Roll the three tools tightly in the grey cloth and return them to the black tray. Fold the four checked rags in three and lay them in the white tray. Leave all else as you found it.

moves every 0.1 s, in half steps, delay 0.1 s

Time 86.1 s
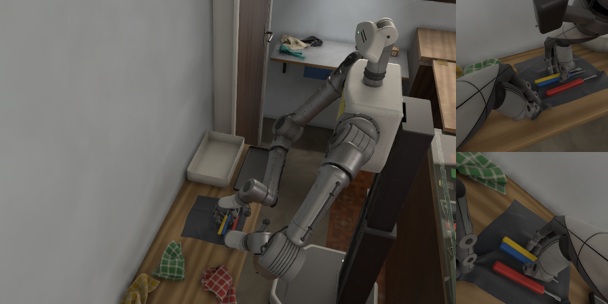C541 R503836526499600500404499526024t515531634i525572636m507572636r489570631e570766596 L514834499507591542596505472000t518454633i526444636m506446635r489445631e543729410

Rt500502500i500499500m500499500
Rt500500499i500501500m500501500
Rt500499500r500501500
Ri500501500m500501500r500502500 Lt500498499
Rt500499500i500501500m500501500r500502500
Rt500498500i500502500m500502500r500502500
Rt500499500
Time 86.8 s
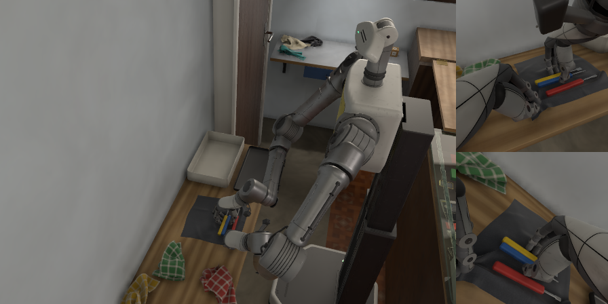C541 R503836526499600500404499526027t515530634i525573636m507573636r489572631e570766596 L514834499507591542596505472000t518454633i526444636m506446635r489445631e543729410

Rt500499500r500502500
Lt501497499
Ri500499500
R502496501t500499501
R502488501
R502480501t500499500m500499499
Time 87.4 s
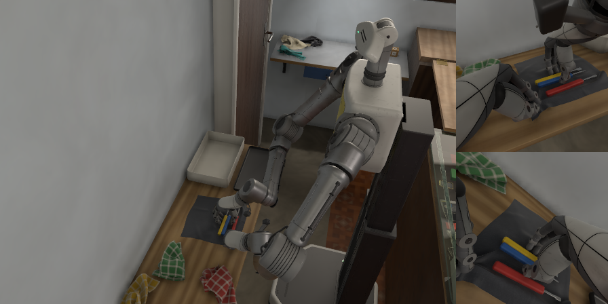C541 R503836526499600500404499526030t515528634i525574636m507575636r489574631e570766596 L514834499507591542596505472000t518454633i526444636m506446635r489445631e543729410

R502476501
R503478503e489492507
R504486501
hold
